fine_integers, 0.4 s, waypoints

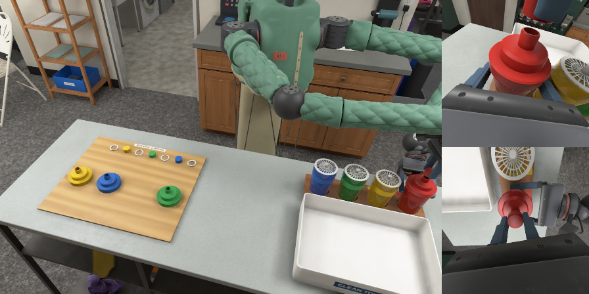R 859 274 225, 0 0 -100, -97 25 0, 30. L 858 276 117, 85 -39 -34, -42 -91 0, 92. Base. Camera 1441 -554 987, -73 14 -67, 18 98 1
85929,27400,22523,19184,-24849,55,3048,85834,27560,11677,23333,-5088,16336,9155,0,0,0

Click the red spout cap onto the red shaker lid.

85988,27408,19827,19177,-24843,59,0,85841,27551,11675,23325,-5106,16345,9155,-2,7,1
